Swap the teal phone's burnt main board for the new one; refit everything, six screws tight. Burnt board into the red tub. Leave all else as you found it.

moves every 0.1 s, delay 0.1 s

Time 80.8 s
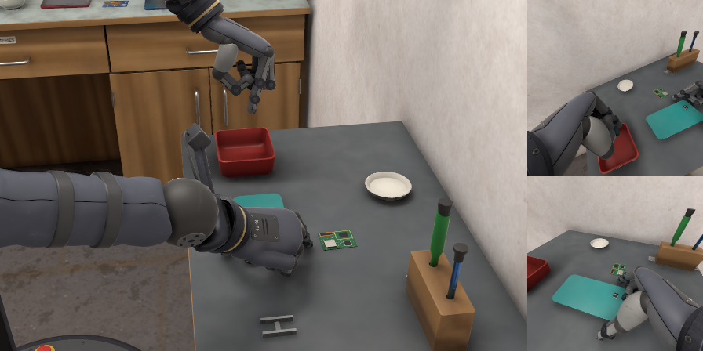C534 R504649430494584554599500511066t515492624i515602625m506544574r490540566l479539560e416579368 L498622481504594466401500489000t521456580i518452625m506457574r490460567l478461560e463566574

R499482511488499499500
R498488515485500498500
R498491517483501498500
R499492516482500497500
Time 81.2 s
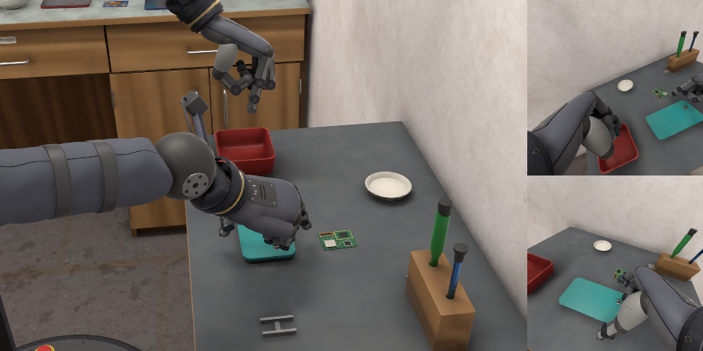C534 R503643434495591541599500512066t515492624i515602625m506544574r490540566l479539560e414582371 L498622481504594466401500489000t521456580i518452625m506457574r490460567l478461560e463566574

R498493516482500497500
R498494516482500498500
R498494516482500498500
R499494515484500498500
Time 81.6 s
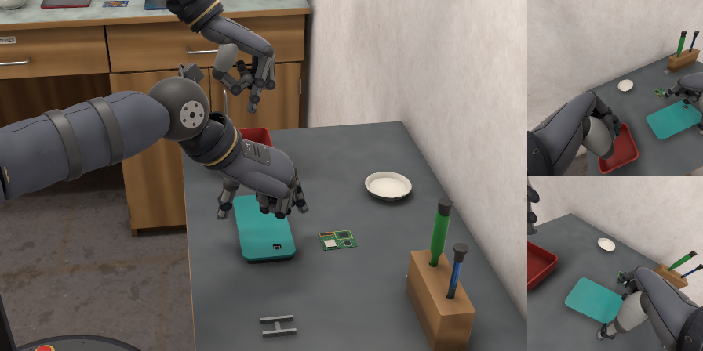C534 R503640440498599516599500511066t515492624i515602625m506544574r490540566l479539560e415588381 L498622481504594466401500489000t521456580i518452625m506457574r490460567l478461560e463566574

R499496510490500498500
hold
hold
hold
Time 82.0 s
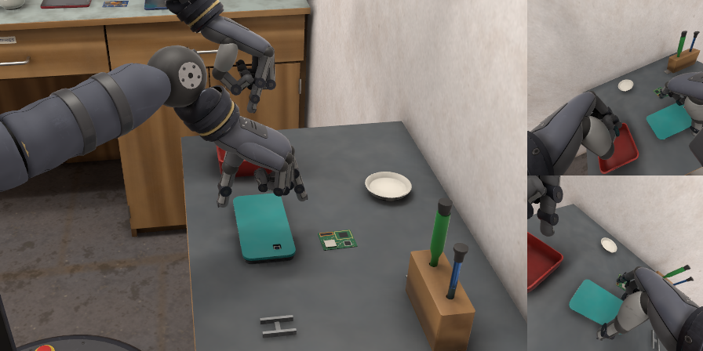C534 R503638444500600500599500511066t515492624i515602625m506544574r490540566l479539560e417591388 L498622481504594466401500489000t521456580i518452625m506457574r490460567l478461560e463566574

hold
hold
R500500499
hold
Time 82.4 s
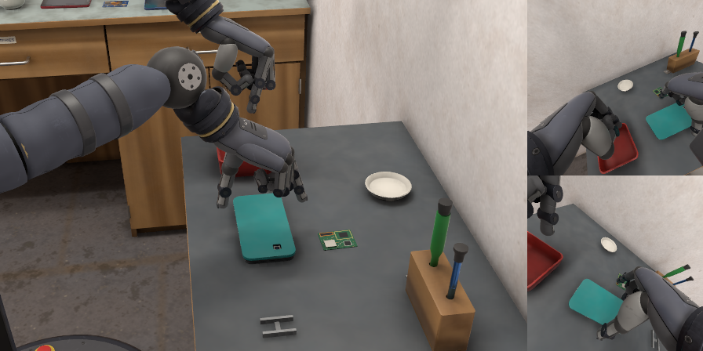C534 R503638443500600500599500511066t515492624i515602625m506544574r490540566l479539560e417590387 L498622481504594466401500489000t521456580i518452625m506457574r490460567l478461560e463566574

hold
hold
Ri500501500m500500501
Rt500499500i502502500m499501512
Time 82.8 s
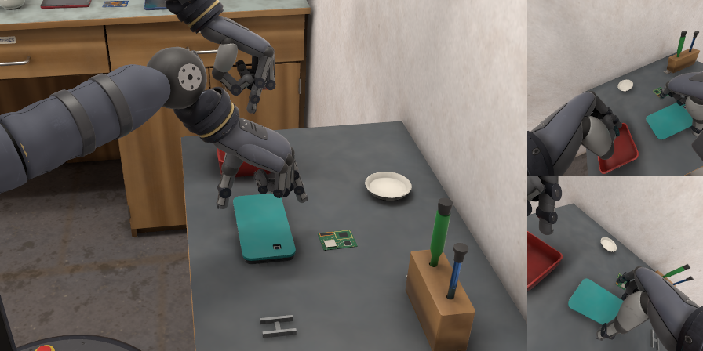C534 R503638443500600500599500511066t515492624i515602625m506544574r490540566l479539560e417590387 L498622481504594466401500489000t521456580i518452625m506457574r490460567l478461560e463566574

Rt500498499i505503499m499511532
Rt500497499i507504499m499539546
Rt500497499i507503499m501559538
Rm501548519
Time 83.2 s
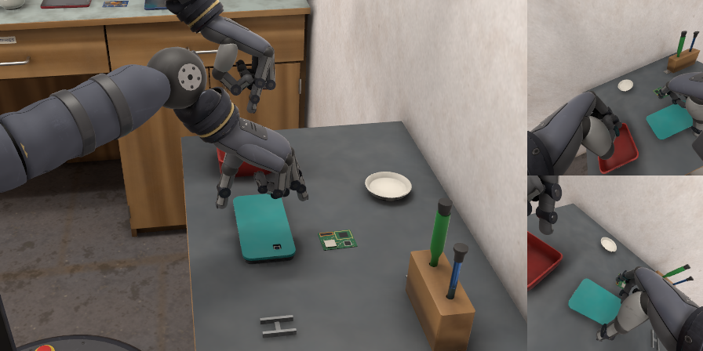C534 R503638443500600500599500511080t515489623i521605624m505564615r490540566l479539560e417590387 L498622481504594466401500489000t521456580i518452625m506457574r490460567l478461560e463566574

Rm501528503
Rm501511499
Rm500506500
hold
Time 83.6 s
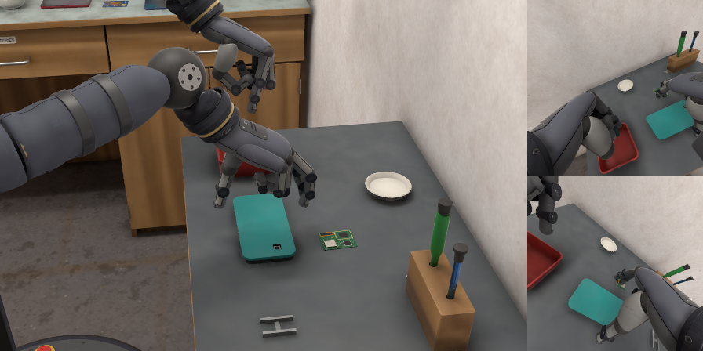C534 R503638443500600500599500511096t515488623i524606624m506604625r490540566l479539560e417590387 L498622481504594466401500489000t521456580i518452625m506457574r490460567l478461560e463566574

hold
hold
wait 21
R500509499500499500500t500511502i500490502m500493500
R501517499m500489500
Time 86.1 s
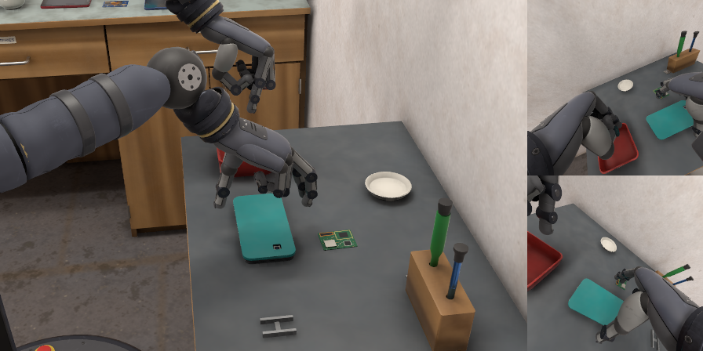C534 R503638443500600500599500511096t515488623i524606624m506607625r490540566l479539560e417590387 L498622481504594466401500489000t521456580i518452625m506457574r490460567l478461560e463566574

R500520499500498500500t500509501m500495500
R500518499i500497500m500495500
R500514499t500506501i499497500l500500499
R500510500t499500500i500499500
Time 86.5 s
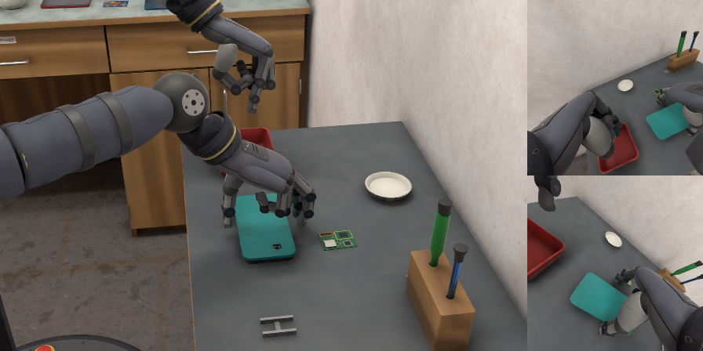C534 R503647442500600500599500513083t515499624i524595626m506598625r490540566l479539560e416591388 L498622481504594466401500489000t521456580i518452625m506457574r490460567l478461560e463566574

Rt500499500
R500502500
hold
Rl500500501
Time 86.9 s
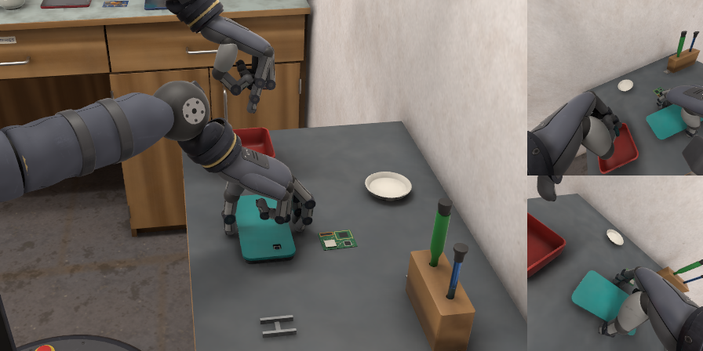C534 R503649442500600500599500513082t515499625i524595626m506596625r490540566l479539559e416591388 L498622481504594466401500489000t521456580i518452625m506457574r490460567l478461560e463566574

hold
hold
hold
R500499501
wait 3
Rt500508500i500493500m500491500
Rt500501500i500501500m500499500l501500500
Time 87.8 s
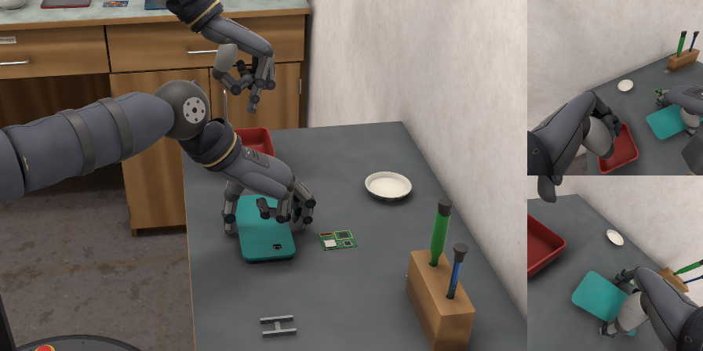C534 R503648443500600500599500513082t515498624i524595626m506596625r490540566l478539560e416591389 L498622481504594466401500489000t521456580i518452625m506457574r490460567l478461560e463566574

Rt500506500i500498500m500497500r500500499l501500498
Rt500499500i500497500m500495500r500500501l501500500
Rt500499500i500491500m500495500
Ri500497500m500495500r500500501
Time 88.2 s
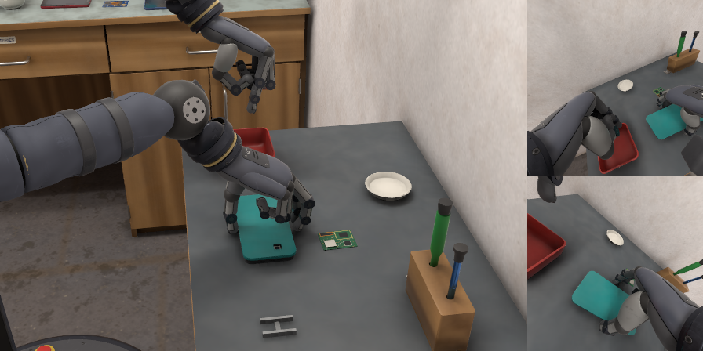C534 R503648443500600500599500513072t515503625i524590626m506589625r490540566l479539559e416591389 L498622481504594466401500489000t521456580i518452625m506457574r490460567l478461560e463566574

Ri500497500m501500500
Rt500502500i500501500m500499500
Rt500507501i499498500m500497500r500500498l500500498
Rt500509501i499497500m500496500r500500497l500500497
hold
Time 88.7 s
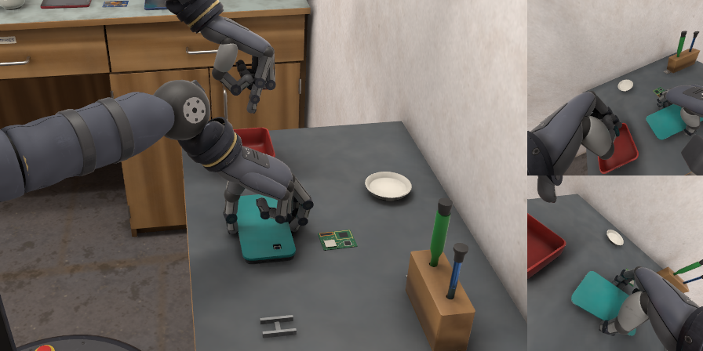C534 R503648443500600500599500513069t515503625i524587626m506587625r490540565l479539559e416591389 L498622481504594466401500489000t521456580i518452625m506457574r490460567l478461560e463566574

Rt500507500m500496499r500500497l501500497
Ri500497500r500500497
Rl501501498
Rm500496500r500500497l500500498
R499496500
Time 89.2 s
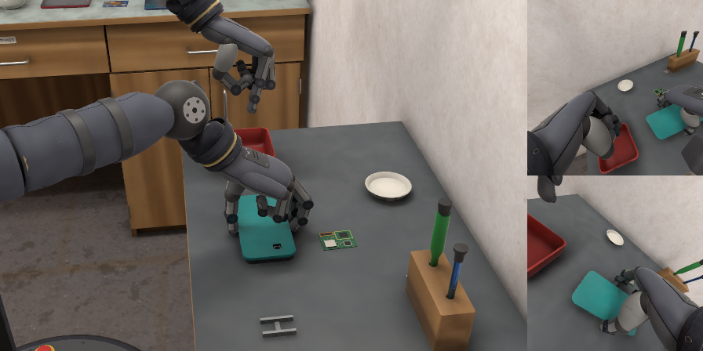C534 R503648443500600500599500513068t515504625i523587626m506587625r490540561l479540555e416591389 L498622481504594466401500489000t521456580i518452625m506457574r490460567l478461560e463566574

R499488500t500508500i500496500m500495500r500501497l500500498e504498494
R501482491e504494487
R503479474r500501498l500501498 L500500500
R504484459
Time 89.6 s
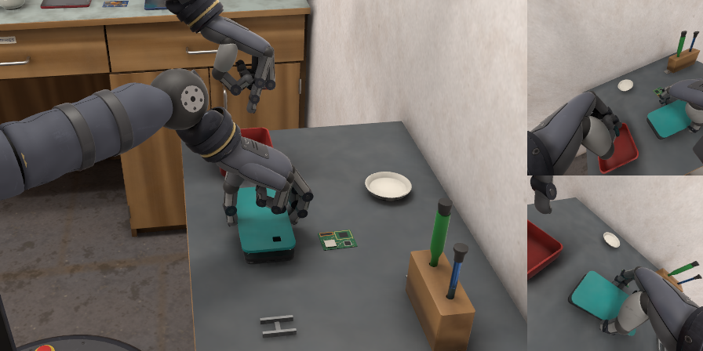C534 R503642438500600500599500513068t515503625i524587626m506586625r490541558l479540553e417589383 L498622481504594466401500489000t521456580i518452625m506457574r490460567l478461560e463566574

R505493450500501500500
R505499446i500497500r500501499l500501499
R505501446
R505502446500501501500
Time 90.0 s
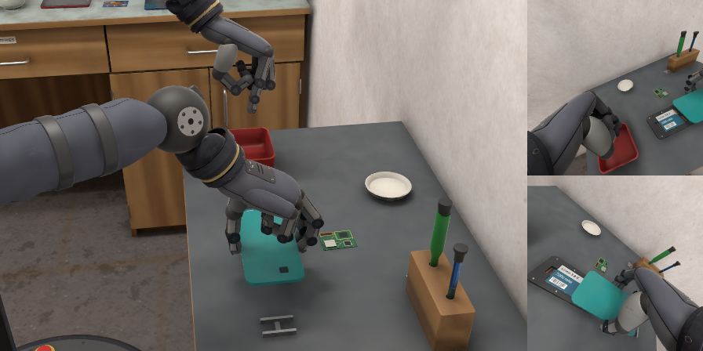C534 R505640416500600500599500512068t515503625i524587626m506586625r490541557l478541551e414580369 L498622481504594466401500489000t521456580i518452625m506457574r490460567l478461560e463566574

R505502446r500501499
R505507454
R503519469
R501523485
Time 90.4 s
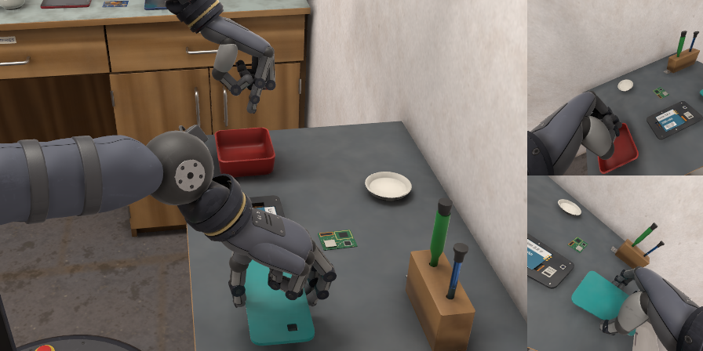C534 R507644397500600500599500512068t515503625i524587626m506586625r490542556l478541551e413573361 L498622480504594466401500489000t521456580i518452625m506457574r490460567l478461560e463566574

R500517495
R500508500
R500503501
hold
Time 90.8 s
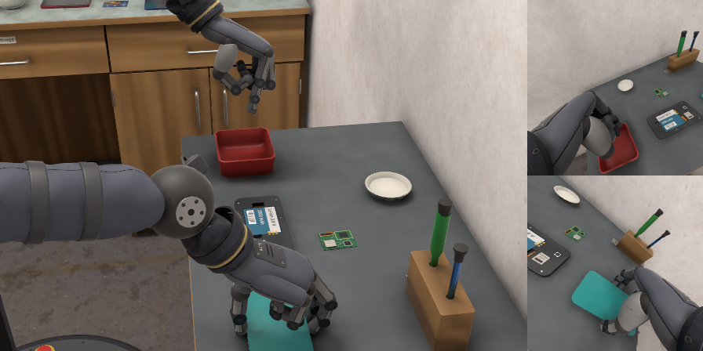C534 R507649395500600500599500512068t515503625i524587626m506586625r490542556l478541551e413575362 L498622481504594466401500489000t521456580i518452625m506457574r490460567l478461560e463566574

hold
hold
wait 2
R500501500
hold
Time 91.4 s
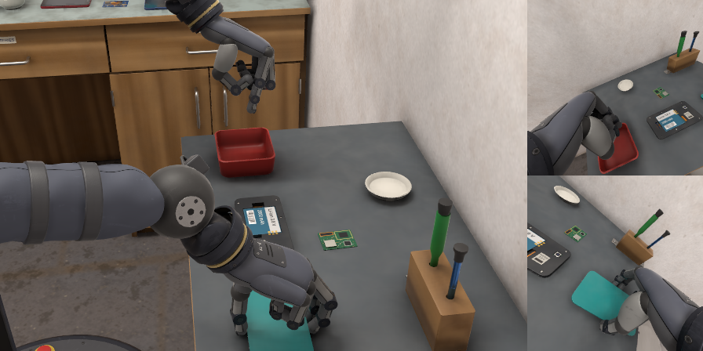C534 R507649395500600500599500512068t515503625i524587626m506586625r490542556l478541551e413575362 L498622481504594466401500489000t521456580i518452625m506457574r490460567l478461560e463566574

hold
Rt500504500i500498500m500498500
Rt500501500i500501500m500500501
Rt500499500i500502500m500502500
Rt500498500i500503500m500503500
Rt500496500i500504500m500505500
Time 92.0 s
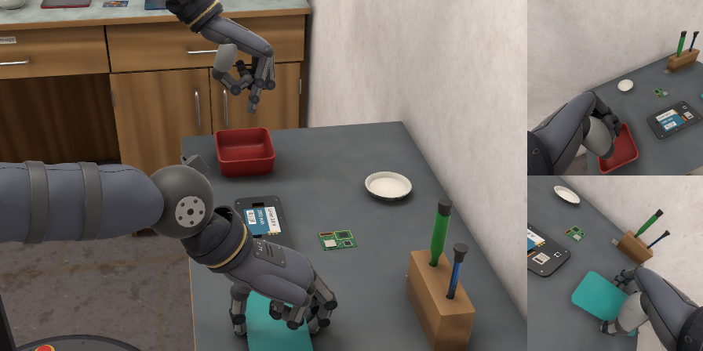C534 R507649395500600500599500512071t515502624i524588626m506587625r490542556l478541551e413575362 L498622481504594466401500489000t521456580i518452625m506457574r490460567l478461560e463566574

R500501500500500500500t500494500i500507500m500510500r500499502l500499501
Rt500496500i500506500m500512500r500497503l500499504
Rt500499500i500505500m500511500r500498506l500499503
Rm500508500l501499505
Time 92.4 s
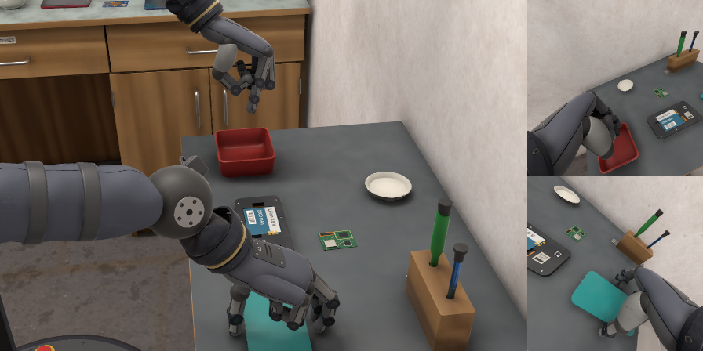C534 R507649395500600500599500511085t515496624i524595626m506597625r490540559l478540554e413575362 L498622481504594466401500489000t521456580i518452625m506457574r490460567l478461560e463566574

Rr500500503
Rm500502500r500500502l500500503
Rr500500502l500500502
Rm500499500r500500502l500500502
Rr500500502
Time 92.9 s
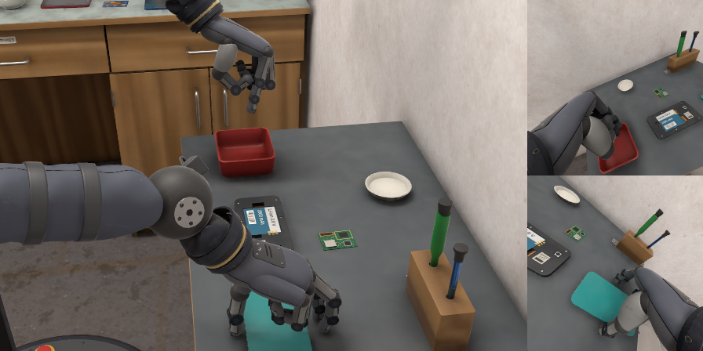C534 R507649395500600500599500511086t515497624i524597626m506600625r490540564l478540559e413575362 L498622481504594466401500489000t521456580i518452625m506457574r490460567l478461560e463566574

Rm500498501r500500502
R500494500m500497501l501499501
R501484501m501496501
R505472504m500497500
R511462509e510490492
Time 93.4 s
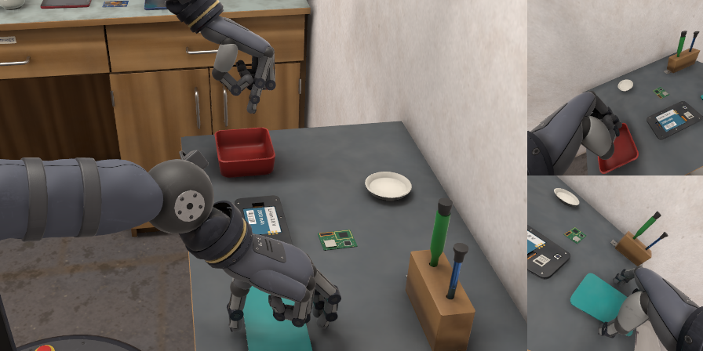C534 R507645396500600500599500511084t515497624i524597626m507597626r490540566l479539560e413573361 L498622481504594466401500489000t521456580i518452625m506457574r490460567l478461560e463566574

R514457512
R515456513
R512466510
R506483505
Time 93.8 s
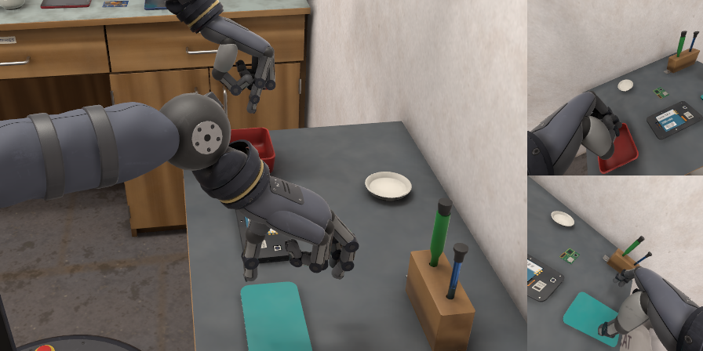C534 R513627400500600500599500511084t515497624i524597626m506596626r490540566l479539560e419570359 L498622481504594466401500489000t521456580i518452625m506457574r490460567l478461560e463566574

hold
hold
hold
Rt500499500i498501500m500494499
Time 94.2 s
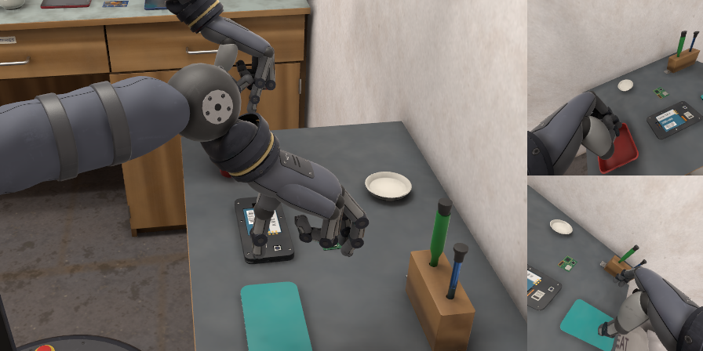C534 R514625401500600500599500511084t515497624i524597626m506596626r490540566l479539560e419570359 L498622481504594466401500489000t521456580i518452625m506457574r490460567l478461560e463566574

Rt500496500i496504500m499473491
Rt500493499i493507499m499457474
Rt500492499i493507498m500456455
hold
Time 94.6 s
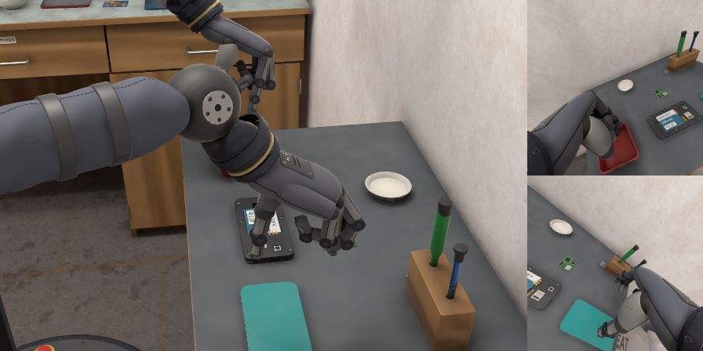C534 R514625401500600500599500511074t515492624i519602625m505561609r490540566l479539560e419570359 L498622481504594466401500489000t521456580i518452625m506457574r490460567l478461560e463566574

Rm500491479
Ri499502499m501498493
Rm501500494
R500499500t500506501i499498500
